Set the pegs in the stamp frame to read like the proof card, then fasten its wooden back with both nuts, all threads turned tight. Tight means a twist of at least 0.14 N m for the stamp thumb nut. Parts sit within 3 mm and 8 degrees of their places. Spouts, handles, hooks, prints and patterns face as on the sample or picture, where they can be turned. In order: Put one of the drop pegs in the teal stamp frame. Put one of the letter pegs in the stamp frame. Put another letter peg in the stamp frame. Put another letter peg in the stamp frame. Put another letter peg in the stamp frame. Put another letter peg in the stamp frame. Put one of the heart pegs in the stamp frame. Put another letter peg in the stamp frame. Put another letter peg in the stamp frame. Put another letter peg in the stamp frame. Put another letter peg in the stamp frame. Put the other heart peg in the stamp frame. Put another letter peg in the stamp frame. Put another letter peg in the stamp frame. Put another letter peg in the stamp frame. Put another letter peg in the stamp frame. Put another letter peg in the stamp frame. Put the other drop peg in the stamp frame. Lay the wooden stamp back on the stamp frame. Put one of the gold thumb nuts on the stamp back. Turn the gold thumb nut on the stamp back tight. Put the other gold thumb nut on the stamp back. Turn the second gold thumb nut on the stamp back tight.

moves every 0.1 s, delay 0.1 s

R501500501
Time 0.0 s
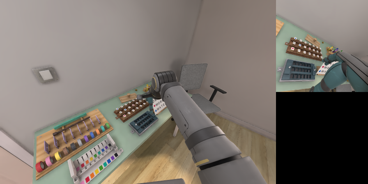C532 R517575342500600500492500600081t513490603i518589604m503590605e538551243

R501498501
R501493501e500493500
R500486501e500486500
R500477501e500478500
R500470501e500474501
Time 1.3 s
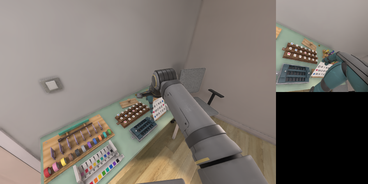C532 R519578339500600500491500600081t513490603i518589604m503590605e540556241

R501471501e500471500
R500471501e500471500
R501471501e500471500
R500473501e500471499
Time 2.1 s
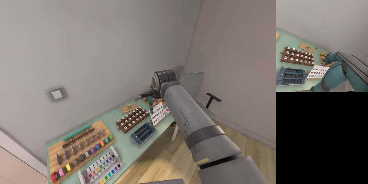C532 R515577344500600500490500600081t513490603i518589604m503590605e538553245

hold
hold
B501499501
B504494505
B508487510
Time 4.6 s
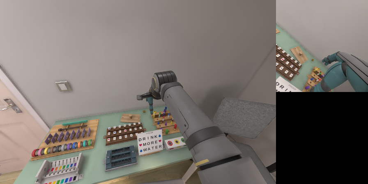C533 R518580343500600500488500599081t513490603i518589604m503590605e544556247

B524463530
B520469525
B516475519
B511482514
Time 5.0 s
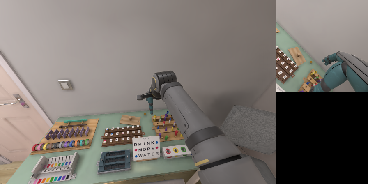C532 R515578344500600500490500600081t513490603i518589604m503590605e537554246

B506489509
hold
hold
hold
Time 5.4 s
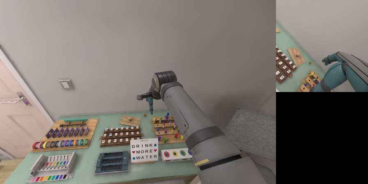C532 R515577343500600500491500600081t513490603i518589604m503590605e537553245

hold
hold
R495502503t500504501i500497501m500496500
R488506506t500509501i500491501m500491500
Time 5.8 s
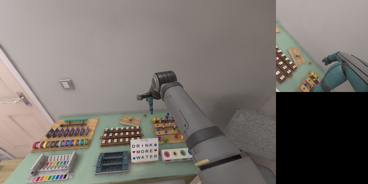C532 R515577344500600500491500600081t513490603i518589604m503589605e537553245

R475514511t500511501i500489501m500488500
R463523515t500513500i500488500m500488500
R454533518t500511500i500490500m500488500
R450541520t500511500i500489500m500488500
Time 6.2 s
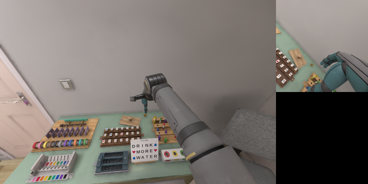C532 R507581347500600500491500600060t513503605i518575606m503576605e536552248

R448547521t500513500i500489500m500488500
R448550521t500511500i500489500m500489500
R447551521t500510499i500495499m500497499
R447551520t500499500i500498500m500499500
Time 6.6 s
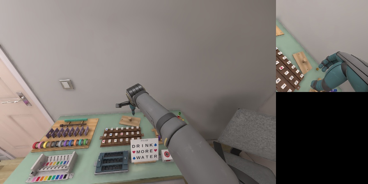C532 R489598354501600500491500600031t513518605i518561605m503562605e534551261

R447551520t500499500i500498500m500499500
R447550520t501513497i500489498m500494499
R447551521t500502500i500498500m500498500
R447550521t501509498i500495499m500497499
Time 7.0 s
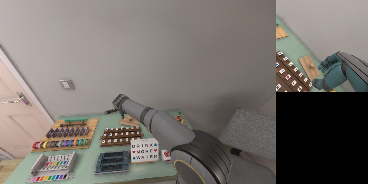C532 R474612359501600500491500600022t513523604i518556605m503559605e532552273

R447551521t500495501i500505501m500501501
R447551521
R448551521
R448551521i500501500
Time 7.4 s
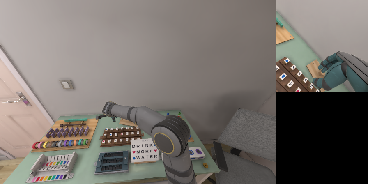C532 R455630366500600499491501600026t513520604i518559605m503560605e521561295

R449551521501501500500
R450551520
R457551518
R466550514
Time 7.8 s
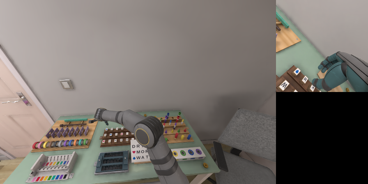C532 R441644372500600499492501600027t513520604i518559605m503560606e511572304

R478545509
R489539506
R496528503
R500520501
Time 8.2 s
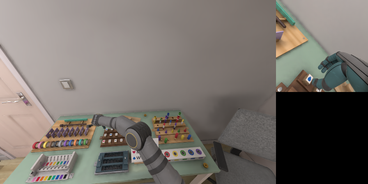C532 R433660375501600500492500600027t513520604i518559605m503560606e501587308

hold
hold
hold
hold
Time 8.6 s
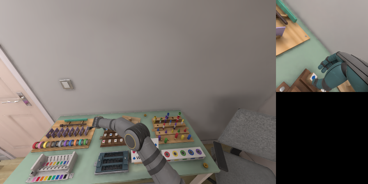C532 R433662375500600500492500600027t513520604i518559605m503560606e500588308

hold
hold
hold
R502499501
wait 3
R501499500
hold
hold
R501502499m500499500
R501506499
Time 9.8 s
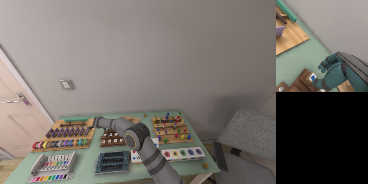C532 R433662375500600500492500600027t513520604i518559605m503560606e500588308

R501513499
R501518500
R501518500
R501515500
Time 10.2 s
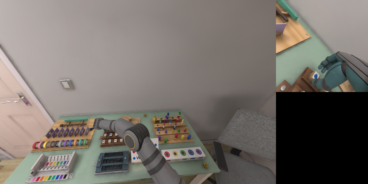C532 R433666375500600500492500600027t513519604i518559605m503559605e499589309

R501509500
hold
hold
hold
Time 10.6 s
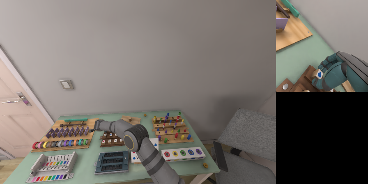C532 R434669375500600500492500600027t513519604i518559605m503559605e499591309

hold
Rt500505500i500495500m500495500
hold
Ri500495500m500494500
Rt500499500i500495500m500494500
Rt500503499i500498499m500498499
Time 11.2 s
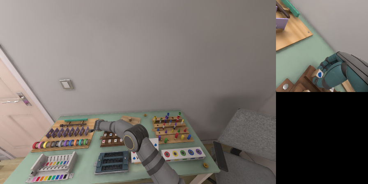C532 R434669374500600500492500600020t513523605i518555605m503555606e499591309

Rt501512497i500494498m500497498
Rt501520494i499491497m500496497
Ri499490497m500495498
R501496500t501519494i499489496m500493497
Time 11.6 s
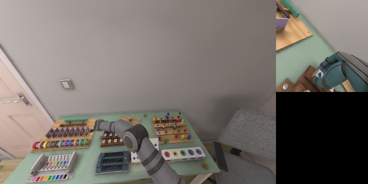C532 R434669374500600500492500600017t513524604i518554605m503554605e499591309

R501491500t501518494i500488496
R501482499499501501500
R502471497
R503464488
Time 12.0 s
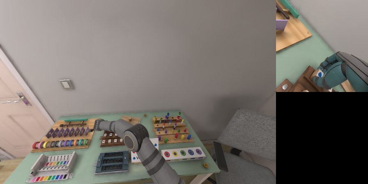C532 R434667374500600500492500600017t513524604i518554605m503554605e499590309

R506464476500500500500e514468488
R509471461e515462482
R512481447e515460476
R513490437e514461471
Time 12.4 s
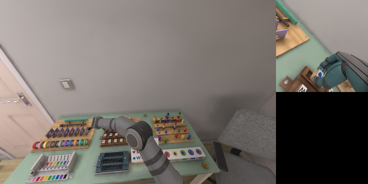C532 R435657369499600500492500600017t513524604i518554605m503554605e503581305

R514496431
R515499430
R516500429
R516500429
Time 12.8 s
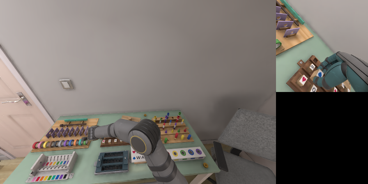C532 R439654345499600500492500600017t513524604i518554605m503554605e508566293

R516500429
R515502431
R514506434
R513511443
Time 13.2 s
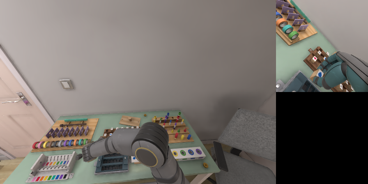C532 R443655326499600500492500600017t513524604i518554605m503554605e510561286

R510517456
R507519471
R504517485
R502512494
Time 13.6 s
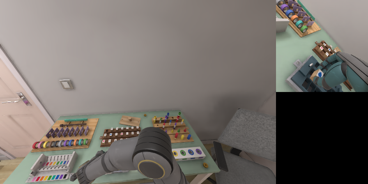C532 R446659310500600500492500600017t513524604i518554605m503554605e510559281

hold
R501503500
hold
hold
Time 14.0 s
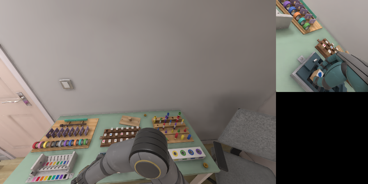C532 R447662309500600500492500600017t513524604i518554605m503554605e508560281

hold
R501502501500497500500
R501505501500495500500
R501507501500495500500
R501507501
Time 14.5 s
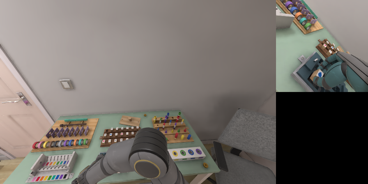C532 R447664309500600500488500599017t513524604i518554605m503554605e508561281

R501506500
R501506500
R501507500
R501508501
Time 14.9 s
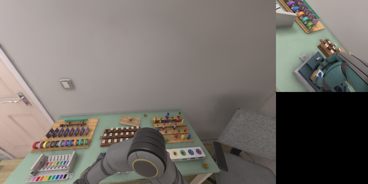C532 R447665309500600500487500599017t513524604i518554605m503554605e507561282

R501508501
R501506501
hold
hold
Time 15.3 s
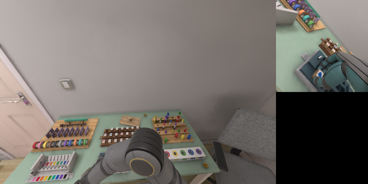C532 R447668309500600500487500599017t513524604i518554605m503554605e506562283

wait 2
Rt501509497i500494498m501497499
Rt501500500i500499500m500499500
Rt500499500i500501500m500501500
Rt500499500i500502500m499502500
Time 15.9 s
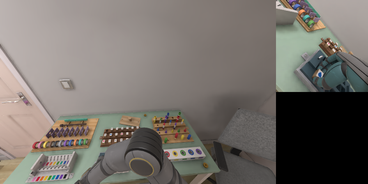C532 R447668309500600500487500599019t513523604i518554605m503554605e505562283

Rt500499500i500503500m500503500
Rt500498500i500503500m500503500
hold
Rm500502500
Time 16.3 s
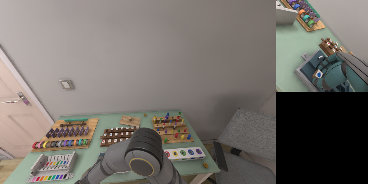C532 R447668309500600500487500599023t513521604i518557605m503557605e505562283

R501497500
R501492500
R500484503
R499475509
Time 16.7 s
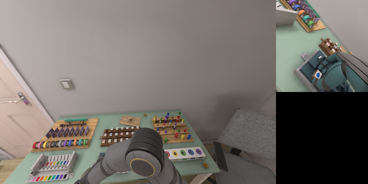C532 R447667308500600500487500599026t513520604i518558605m503559605e506562282

R496472520i500501500
R493476534
R490485549500501500500
R488493560500502500500e496512526
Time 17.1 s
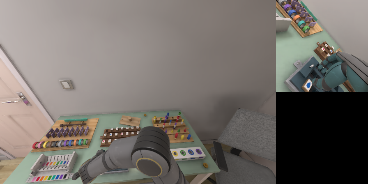C532 R445659317500600500487500599026t513520604i518559605m503559605e509560283

R486497567
R485499570500502500500
R485500571500502500500
R485501571500503501500
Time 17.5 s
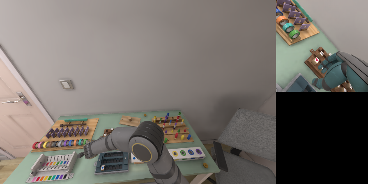C532 R440658335500600499489501599026t513520604i518559605m503559605e508565290

R487506567
R488513560501502501500
R491520546
R494525530
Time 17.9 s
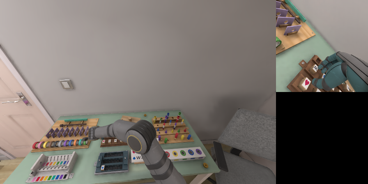C532 R435662357500600499492501600026t513520604i518559605m503559605e502577302

R497524517
R499520507
R500513503
hold
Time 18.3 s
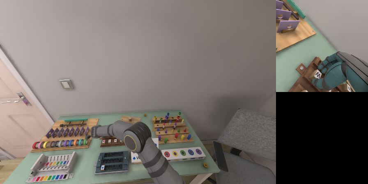C532 R435668362500600500492500600026t513520604i518559605m503559605e500581304

hold
hold
hold
Rt500505500i500495500m501495500
hold
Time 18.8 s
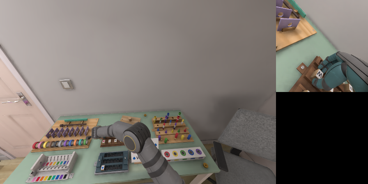C532 R435669362500600500492500600026t513520604i518559605m503559605e500582304

Ri500495500m500494500
Rt499499500m500499500
Rt500506498i499496499m500498499
Rt501514496i499492498m500496498
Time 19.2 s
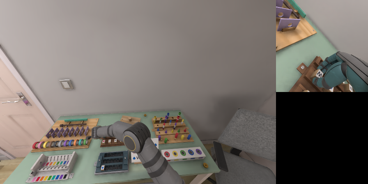C532 R435669362500600500492500600020t513522605i518555605m503555606e500582304

Rt502520493i499489496m500494497
Rt502518494
R501497500t501518494i500488496m500493497
R501491500
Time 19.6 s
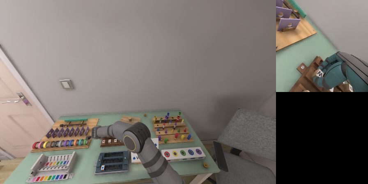C532 R435669362500600500492500600017t513525604i517554605m503554605e500582304

R501483499500498500500
R501474498500495500500
R502473496500485500500
R504478492500472500500
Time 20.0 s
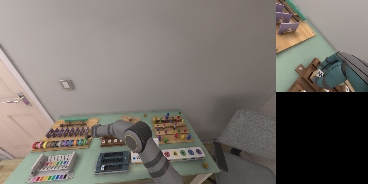C532 R435664361500600500489500599017t513525604i518554605m503554605e501580304

R506486487500460500500e533478504
R508493481500452500500
R510497475500449500500
R512499469499447500500
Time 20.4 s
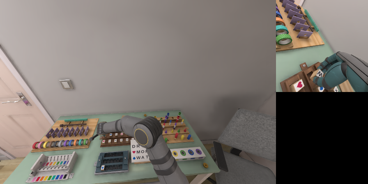C532 R437660356501600500444500583017t513525604i518554605m503554605e513572305

R513500465499446500500
R514500463499446501500e562522536
R513498462499446501500e565537541
R513496462499446502500e561551541
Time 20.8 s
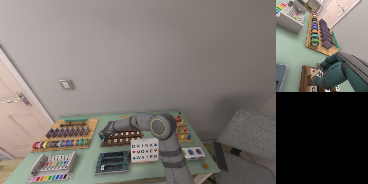C532 R440661346502600500411502545017t513525604i518554605m503554605e525573310

R513495463499446502500e551558536
R514495463499445502500e538560529
R514497462499445502500e523556522
R515498462499445501500e509550517
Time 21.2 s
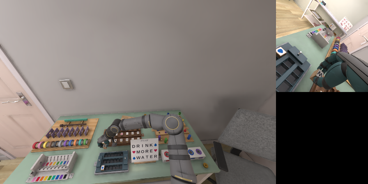C532 R444660333501600501402501481017t513525604i518554605m503554605e543593324

R514499461499445501500
R515499461499446500500
R514500461499445500500
R513500463499445499500
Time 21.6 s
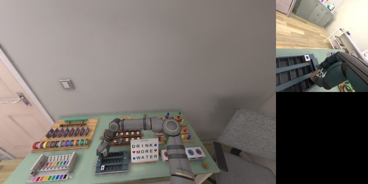C532 R449660320500600501429500429017t513525604i518554605m503554605e542604327

R512500468499445499500e468518503
R510500473499446499500e464516501
R508500479499450500500
R506503484499458500500
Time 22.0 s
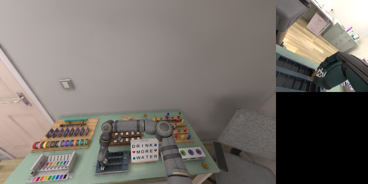C532 R452660312500600500474500403017t513525604i518554605m503554605e535608328

R504505490500470500500
R503508494500482500500
R502508498
hold
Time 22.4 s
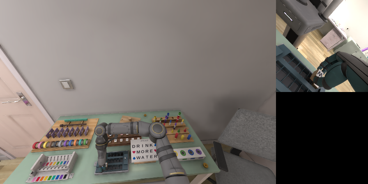C532 R453662309500600500507500400017t513525604i518554605m503554605e526610327

hold
hold
hold
R500503500500499500500
R500506500500498500500
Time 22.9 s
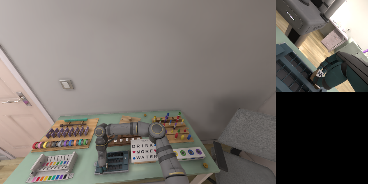C532 R453663309500600500508500400017t513525604i518554605m503554605e526610327

R501508500
R501507500
R501506500500499500500
R501505500
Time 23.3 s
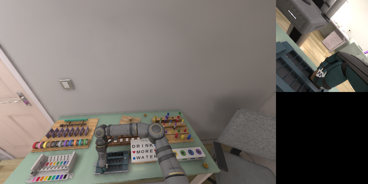C532 R453665309500600500510500400017t513525604i518554605m503554605e525611327

R501507500
R501508500
R501508500
R501506500
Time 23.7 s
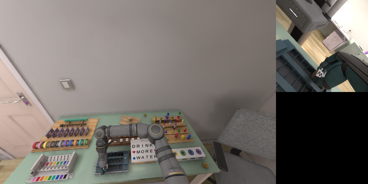C532 R453667308500600500510500401017t513525604i518554605m503554605e525612327

hold
hold
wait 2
Rt501509498i500494498m500497499
Rt500501500i500499500m500499500
